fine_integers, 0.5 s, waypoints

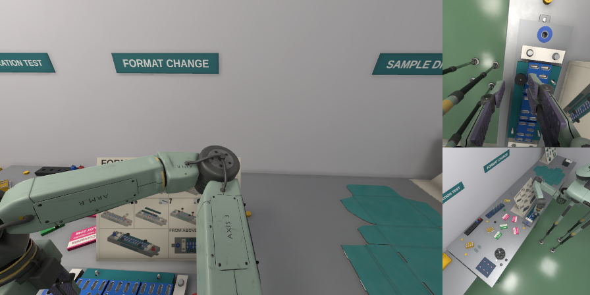R 336 355 105, 0 0 -100, 97 23 0, 39. Base. Camera 246 15 540, 86 14 -49, 16 -99 0
33561,35549,10509,-19424,-24656,22,3902,0,0,0

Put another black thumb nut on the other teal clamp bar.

32328,35618,10862,-12351,-28854,37,3904,-3,13,1
